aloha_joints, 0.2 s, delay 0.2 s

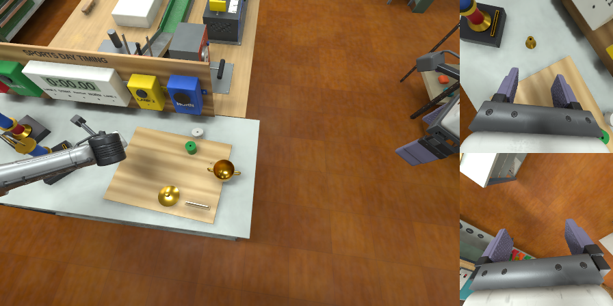R joints 95 67 -77 118 -81 100 3, 440 -329 1294, 6 6 -100, 75 -66 1, 94. L joints 64 65 -95 111 27 -83 -73, 491 443 1015, 41 55 -73, 74 -67 -9, 60. Torso joints 499. Base. Camera 220 6 1626, 42 4 -91, 10 -99 0
[1.119, 1.129, -1.652, 1.930, 0.465, -1.453, -1.268, 0.64, 1.652, 1.171, -1.336, 2.051, -1.408, 1.744, 0.056, 1.00, 0.499, 0.000, 0.000, 0.000]

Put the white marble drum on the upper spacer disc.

[1.118, 0.847, -1.674, 1.824, 0.466, -1.653, -1.165, 0.64, 1.654, 1.171, -1.335, 2.050, -1.406, 1.745, 0.055, 1.00, 0.498, 0.000, 0.000, 0.000]
